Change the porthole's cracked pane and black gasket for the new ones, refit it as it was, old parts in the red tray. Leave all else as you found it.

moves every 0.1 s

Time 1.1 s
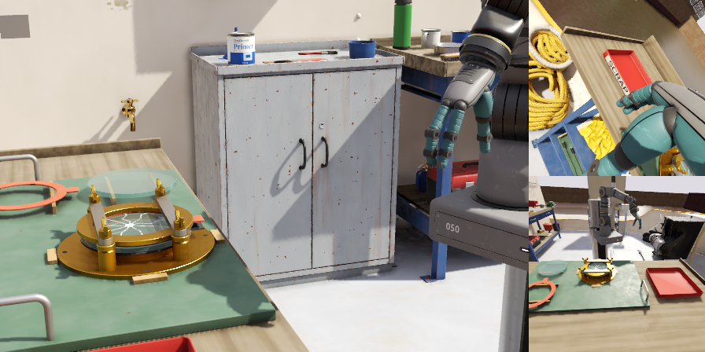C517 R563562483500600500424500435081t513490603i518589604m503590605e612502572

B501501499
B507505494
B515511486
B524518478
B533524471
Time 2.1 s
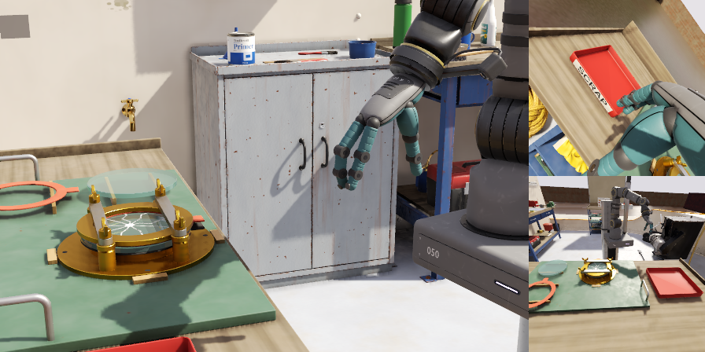C517 R535562460500600500413500450081t513490603i518589604m503590605e599502538

B555538451
B553537453
B549535457
B544531461
B538527466
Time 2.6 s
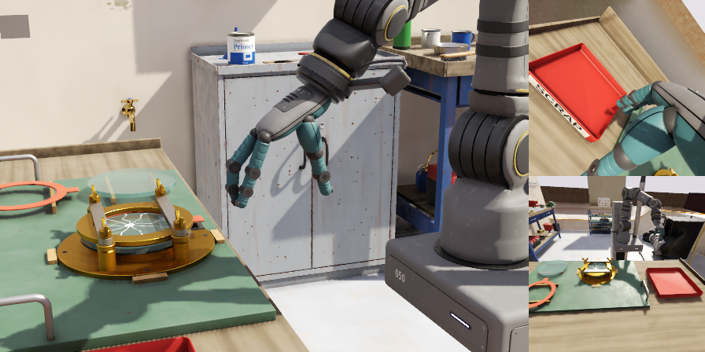C517 R503562443500600500406500467081t513490603i518589604m503590605e583502511

B530522473
B522516481
B512509489
hold
hold
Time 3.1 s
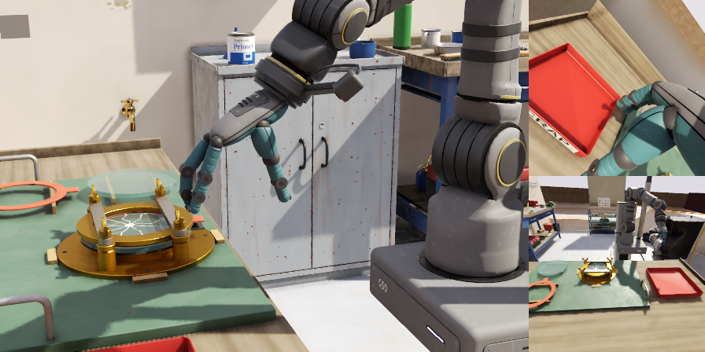C517 R494562440500600500404500472081t513490603i518589604m503590605e576502502

hold
hold
hold
hold
hold
Rt509506502i500504498m500502500
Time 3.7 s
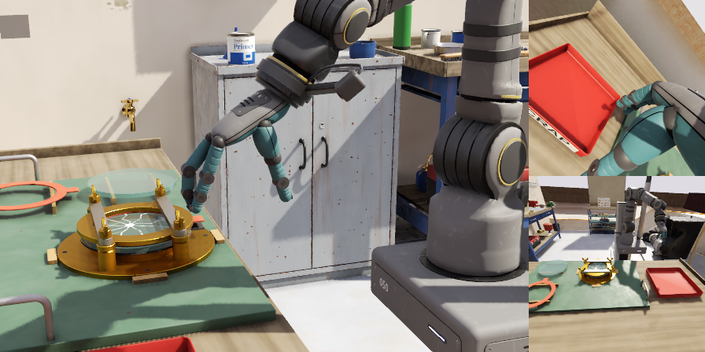C517 R494562440500600500404500472081t513490603i518589604m503590605e576502502

Rt536527499i501513494m500509498
Rt550553486i503524485m500518495
Rt539572469i504526481m500529488
Rt502575460i504520483m500527486
Rm500516490
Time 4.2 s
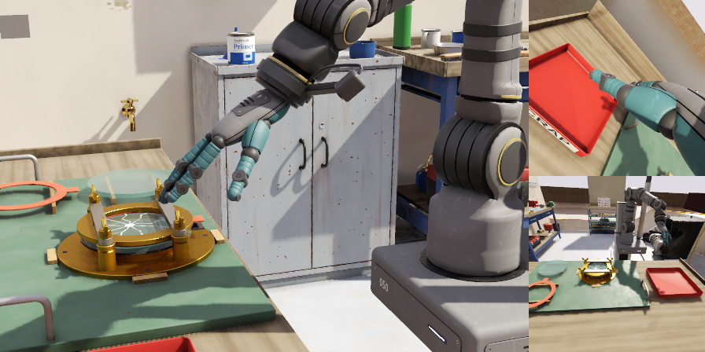C517 R494562440500600500404500472035t564572570i522616587m503622593e576502502

Rt486522488i501504496m500508493
Rt494503500i498497503m500500499
Rt496491507i493473518m500472514
Rt489480510i492445523m500430508
Rt480469507i495437516m501420480
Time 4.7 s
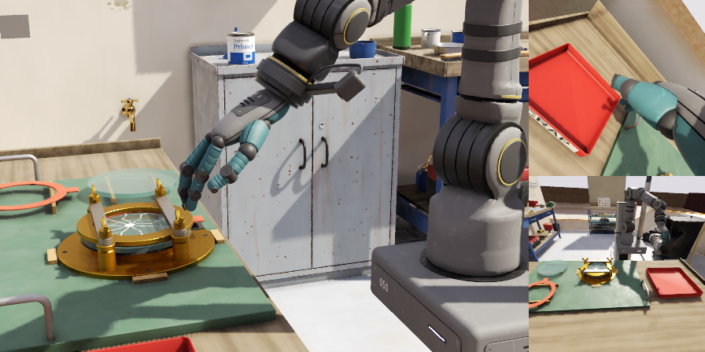C517 R494562440500600500404500472000t545571574i515582606m503576604e576502502

Rt471462496i498450504m502443462
Rt479472494i500473498m502477468
Ri500490498
Rt494495497m500498494
Rt497498499i500497499m500499495
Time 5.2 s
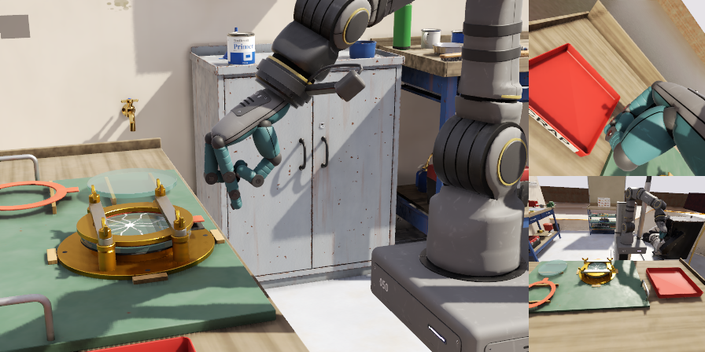C517 R494562440500600500404500472000t519539568i514544606m505537565e576502502

R501501500t498499499i500496499
R499503504501499499500t499498499
R497508510501498496500
R494513517502497494500
R492518525501496492500
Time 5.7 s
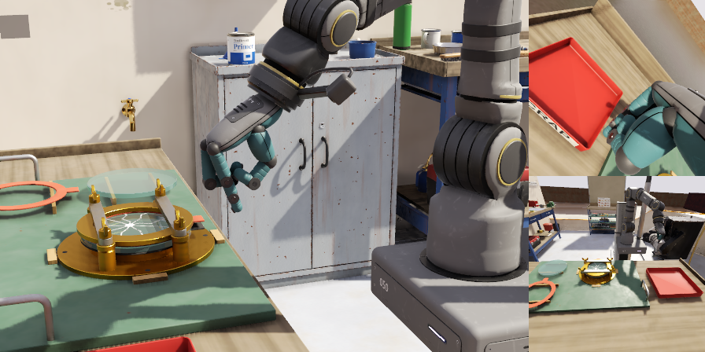C517 R493565444504600501405505469000t518537567i514541605m505536563e575502502

R489521531501495491500e496500496
R487523538499494491500e495500496
R484523543497493492500e493500496
R482523548494493494500e491500498
R479521553493493498500e489500499
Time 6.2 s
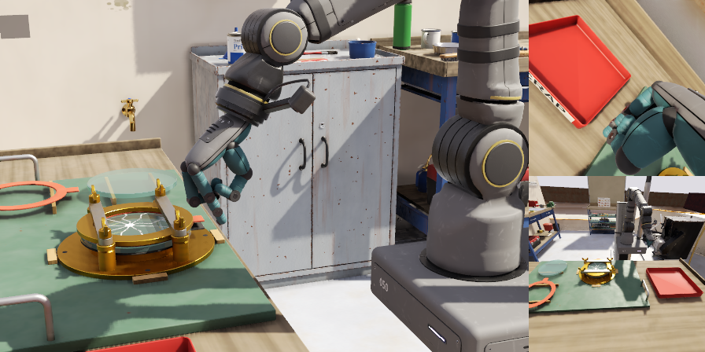C517 R487574460516599499409514461000t518537567i514541605m505536563e573502501

R477519558491495502500e489501501
R475516562491497506500
R475514566492499510500
R476511570494502514500
R478509573497504516500
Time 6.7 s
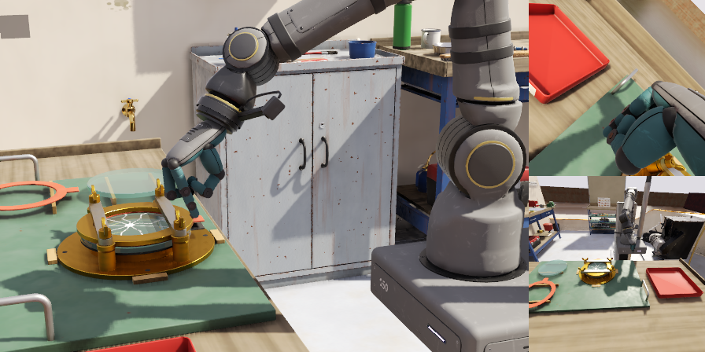C517 R477580485506599487409500458000t518537567i514541605m505536563e569502502

R482508574499507517500
R486506571502508516500
R491506566504509514500
R495504558505508512500
R498503547505507510500
